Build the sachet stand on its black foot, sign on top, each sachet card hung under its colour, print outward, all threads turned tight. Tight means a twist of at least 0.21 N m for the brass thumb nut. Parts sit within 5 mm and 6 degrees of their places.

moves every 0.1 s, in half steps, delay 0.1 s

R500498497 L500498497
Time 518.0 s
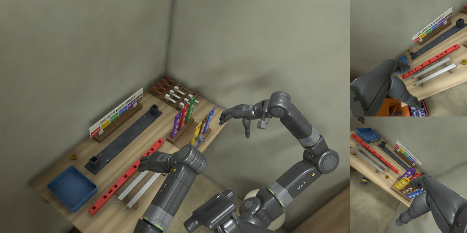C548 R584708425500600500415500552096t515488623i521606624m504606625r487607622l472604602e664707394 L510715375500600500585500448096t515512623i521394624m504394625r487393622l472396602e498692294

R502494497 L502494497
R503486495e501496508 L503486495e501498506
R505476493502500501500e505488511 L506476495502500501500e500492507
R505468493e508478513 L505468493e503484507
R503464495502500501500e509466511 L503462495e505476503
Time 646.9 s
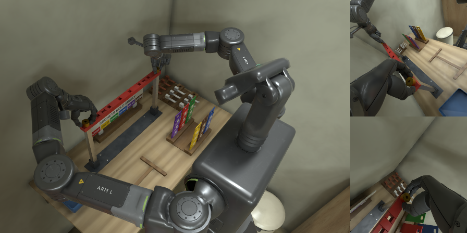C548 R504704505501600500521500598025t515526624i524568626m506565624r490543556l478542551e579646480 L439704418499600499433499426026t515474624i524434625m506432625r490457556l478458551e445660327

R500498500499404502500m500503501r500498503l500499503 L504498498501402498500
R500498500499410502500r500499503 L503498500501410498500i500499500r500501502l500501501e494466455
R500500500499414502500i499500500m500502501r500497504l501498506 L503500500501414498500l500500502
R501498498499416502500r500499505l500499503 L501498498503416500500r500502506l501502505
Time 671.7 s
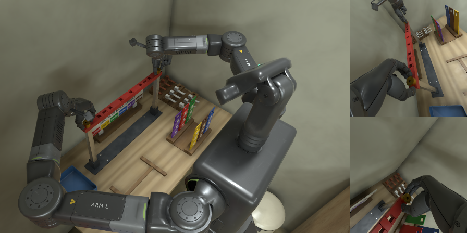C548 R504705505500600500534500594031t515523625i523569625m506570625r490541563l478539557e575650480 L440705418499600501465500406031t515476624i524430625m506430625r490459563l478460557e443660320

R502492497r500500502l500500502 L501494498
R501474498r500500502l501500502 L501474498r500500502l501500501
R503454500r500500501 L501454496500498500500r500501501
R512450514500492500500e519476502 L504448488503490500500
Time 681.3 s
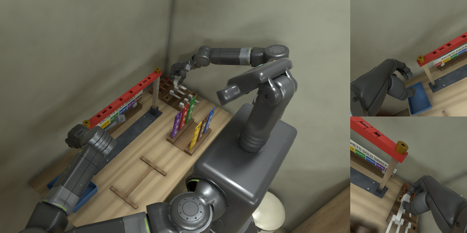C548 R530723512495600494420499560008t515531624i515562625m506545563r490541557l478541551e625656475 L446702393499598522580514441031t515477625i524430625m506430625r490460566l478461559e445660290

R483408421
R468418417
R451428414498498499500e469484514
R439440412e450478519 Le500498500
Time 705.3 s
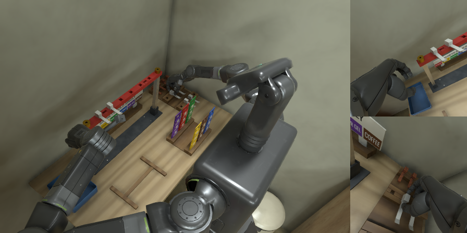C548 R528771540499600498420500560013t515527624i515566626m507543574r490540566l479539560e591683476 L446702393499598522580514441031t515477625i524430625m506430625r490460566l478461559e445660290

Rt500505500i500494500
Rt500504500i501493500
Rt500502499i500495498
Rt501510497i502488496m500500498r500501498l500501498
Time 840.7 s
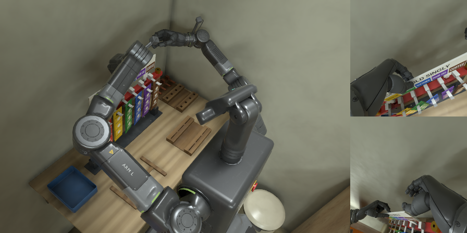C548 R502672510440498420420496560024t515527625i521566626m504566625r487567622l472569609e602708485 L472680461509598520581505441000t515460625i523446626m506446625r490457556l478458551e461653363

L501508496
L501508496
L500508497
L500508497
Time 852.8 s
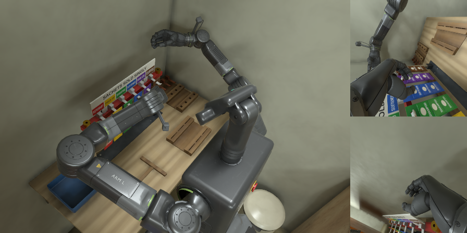C548 R502672510440498420420496560024t515527625i521566626m504566625r487567622l472569609e602708485 L501708449457578545429500430024t515472624i524434625m506434625r490460566l478461559e451662354

L548498464
L527498478
L510498490
hold
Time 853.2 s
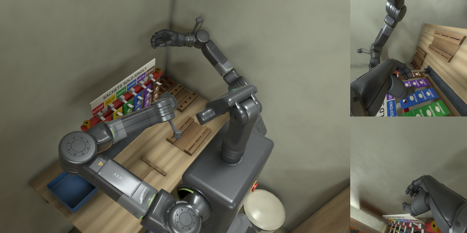C548 R502672510440498420420496560024t515527625i521566626m504566625r487567622l472569609e602708485 L509708443456578544429500430024t515472624i524434625m506434625r490460566l478461559e452662355

hold
L494486482501492496500t500506500i500494500m500494500
L484472465503482490500t500511500i500489500m500489500
L474458449505474484500t500512500i500488500m500488500
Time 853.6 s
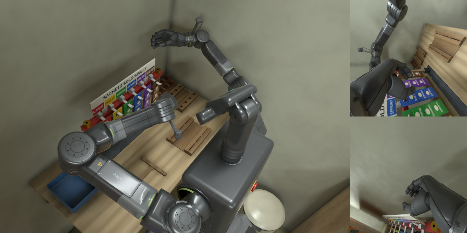C548 R502672510440498420420496560024t515527625i521566626m504566625r487567622l472569609e602708485 L508706440457580542433503426034t515477624i524429625m506429625r490460566l478461559e451661352

L467452441505470481500
L464450439505468481500
L465450440505466481500t500502500e488476437
L467450441503466480500
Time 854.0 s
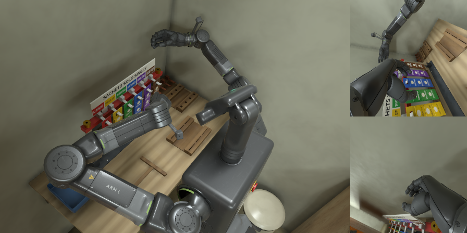C548 R502672510440499420420496560024t515527625i521566626m504566625r487567622l472569609e602708485 L500697429460584536452514414049t515485624i524421625m506421625r490460566l478461559e447659340

L465448440503466480500
L464450439505466481500
L465452437504468482500
L465456437504468482500
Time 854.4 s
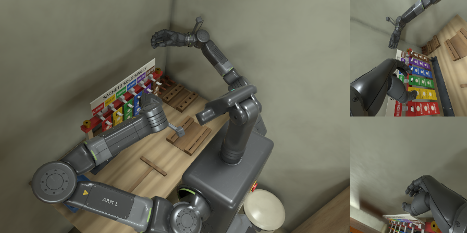C548 R502672510440498420420496560024t515527625i521566626m504566625r487567622l472569609e602708485 L493687417464589529476521405050t515486624i524421625m506421625r490460566l478461559e446655326

L465458440505466481500
L464462439505466481500
L465466437505468481500e509492433
L464468436505468481500e511494430
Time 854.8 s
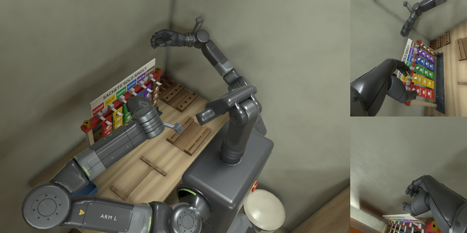C548 R502672510440498420420496560024t515527625i521566626m504566625r487567622l472569609e602708485 L486680405470592524501526403050t515486624i524421625m506421625r490460566l478461559e446654313

L463468433505466481500
L461474429503466480500
L458476427503466480500
L456480426505468481500
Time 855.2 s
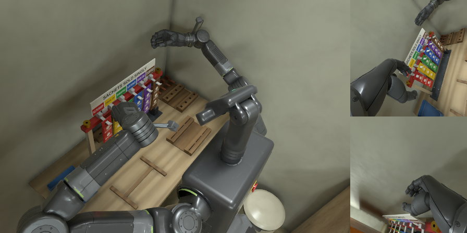C548 R502672510440498420420496560024t515527625i521566626m504566625r487567622l472569609e602708485 L478674391478595521528527408050t515486624i524421625m506421625r490460566l478461559e448656297

L456484426505468481500
L455490424505466481500
L456494426505466481500
L456496426505466481500
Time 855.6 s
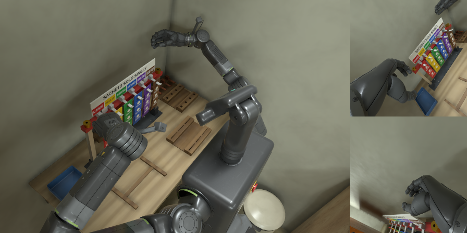C548 R502672510440498420420496560024t515527625i521566626m504566625r487567622l472569609e602708485 L469672377487597520551524418050t515486624i524421625m506421625r490460566l478461559e452662282

L456498426503468480500e534528433
L456498426502468481500
L458498427504468482500
L464498436502470484500
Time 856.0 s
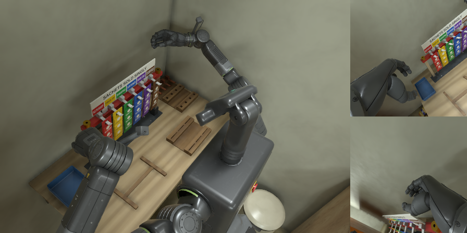C548 R502672510440499420420495560024t515527625i521566626m504566625r487567622l472569609e602708485 L459672360496598521574517435050t515486624i524421625m506421625r490460566l478461559e459668269

L471498447503476487500
L483498469502486491500
hold
hold
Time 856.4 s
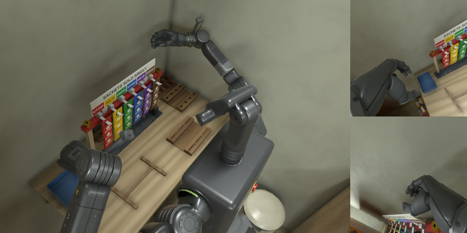C548 R502672510440499420420495560024t515527625i521566626m504566625r487567622l472569609e602708485 L456672355500598522580513442050t515486624i524421625m506421625r490460566l478461559e462671264

hold
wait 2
L500500500
L499500502
hold
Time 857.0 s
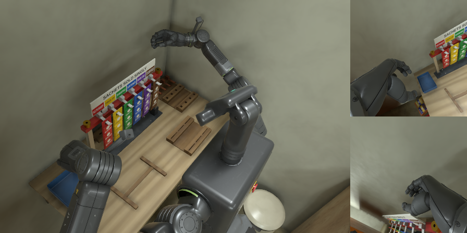C548 R502672510440499420420495560024t515527625i521566626m504566625r487567622l472569609e602708485 L456672355500598522580513441050t515486624i524421625m506421625r490460566l478461559e462671265

hold
hold
hold
hold
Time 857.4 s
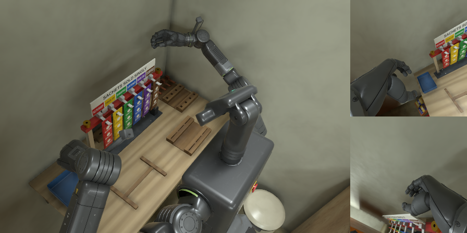C548 R502672510440499420420496560024t515527625i521566626m504566625r487567622l472569609e602708485 L456672355500598522580513441050t515486624i524421625m506421625r490460566l478461559e462671265

hold
hold
hold
hold
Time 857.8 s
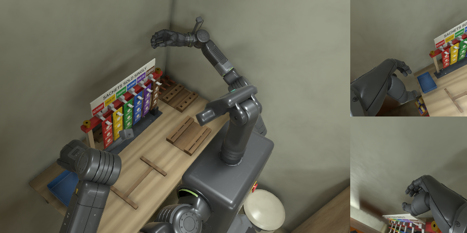C548 R502672510440499420420496560024t515527625i521566626m504566625r487567622l472569609e602708485 L456672356500598522580513441050t515486624i524421625m506421625r490460566l478461559e462671265

done
